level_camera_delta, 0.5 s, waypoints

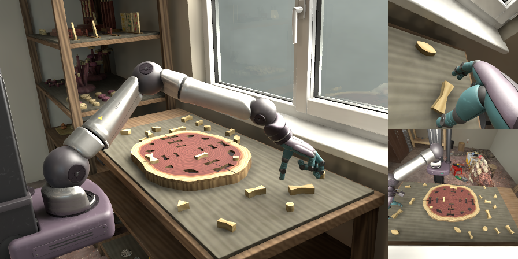R 283 511 1053, 0 100 0, 100 0 4, 89, tips 15 -6 124, 23 99 125, 6 99 125, -10 40 67, -22 39 59. Base. Camera 582, -2 31 95, 100 6 0

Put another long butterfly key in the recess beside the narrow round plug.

R504512496500501500501t500501500i500500500m500500500r500500500l500500500 B500500500
